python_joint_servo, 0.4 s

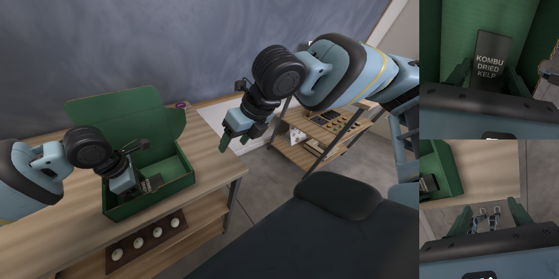R joints 142 66 -97 134 99 -82 68, 401 -244 151, 23 13 -96, 3 -99 -13, 70. L joints 110 25 -86 100 87 -81 -14, 483 29 25, 0 -21 -98, -100 -1 0, 69. Torso joints 406. Base. Camera 186 -41 432, 64 -37 -68, -50 -87 0
right.servo_j([2.478, 1.153, -1.695, 2.340, 1.726, -1.435, 1.179])
right.gripper.move(0.070)
left.servo_j([1.922, 0.428, -1.499, 1.751, 1.526, -1.406, -0.245])
left.gripper.move(0.069)
torso.move(0.406)
base.move(0.000, 0.000, 0.000)

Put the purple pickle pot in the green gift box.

right.servo_j([2.481, 1.152, -1.693, 2.340, 1.728, -1.437, 1.180])
right.gripper.move(0.069)
left.servo_j([2.043, 0.476, -1.392, 1.790, 1.656, -1.527, -0.169])
